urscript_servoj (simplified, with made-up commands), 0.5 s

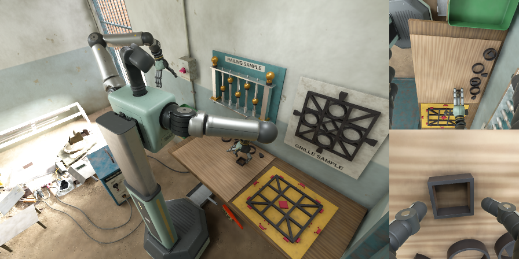R joints 75 63 -106 103 -59 -10 45, 440 -348 53, 0 7 -100, 13 99 7, 61, tips 0 -40 145, 23 103 129, 0 38 147, -23 103 129. L joints -17 135 40 119 -63 45 -33, 444 245 488, 5 -17 -98, 98 -17 8, 126, tips 0 76 145, 23 -74 147, 0 -74 147, -23 -74 147. Torso joints 840. Base. Camera -403 -732 1058, 57 53 -63, 61 -78 -10
right: servoj([1.3074, 1.0957, -1.8555, 1.7932, -1.0379, -0.1770, 0.7821])
right: rq_move(133)
right: set_thumb([0.000, -0.040, 0.145])
right: set_index([0.023, 0.103, 0.129])
right: set_middle([0.000, 0.038, 0.147])
right: set_ring([-0.023, 0.103, 0.129])
left: servoj([-0.3035, 2.3514, 0.6915, 2.0816, -1.1082, 0.7902, -0.5842])
left: rq_move(0)
left: set_thumb([0.000, 0.076, 0.145])
left: set_index([0.023, -0.074, 0.147])
left: set_middle([0.000, -0.074, 0.147])
left: set_ring([-0.023, -0.074, 0.147])
set_torso([0.840])
set_base([0.000, 0.000, 0.0000])

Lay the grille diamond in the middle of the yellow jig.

right: servoj([1.2908, 1.0849, -1.8585, 1.7720, -1.0161, -0.1798, 0.7681])
right: rq_move(132)
right: set_index([0.023, 0.102, 0.129])
right: set_middle([0.000, 0.039, 0.147])
right: set_ring([-0.023, 0.102, 0.129])
left: servoj([-0.3045, 2.3523, 0.6914, 2.0804, -1.1078, 0.7904, -0.5847])
set_base([0.000, 0.000, 0.0002])
